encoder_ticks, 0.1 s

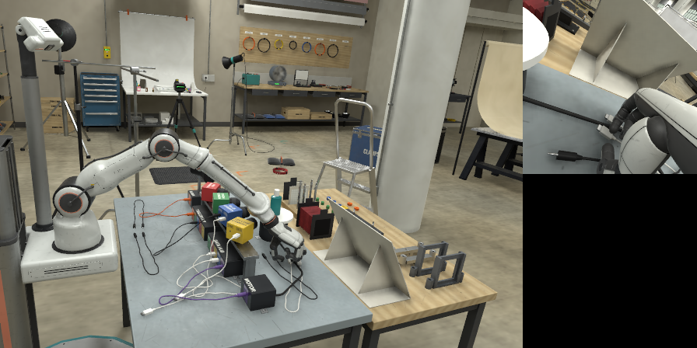R joints 12 51 77 -25 17 22, 829 -156 7, 1 0 -100, 94 -35 1, 9, tips 24 45 155, 25 89 155, 9 62 105, -14 57 93, -30 56 85. Torso joints 509. Base. Camera 141 -1392 836, 38 87 -31, 92 -38 8
2180,2629,2928,1767,2247,2303,9,24,45,155,25,89,155,9,62,105,-14,57,93,-30,56,85,509,0,0,2048

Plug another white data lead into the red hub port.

2179,2633,2933,1761,2246,2311,11,24,45,154,24,93,159,9,62,105,-14,57,94,-31,56,84,509,0,0,2048
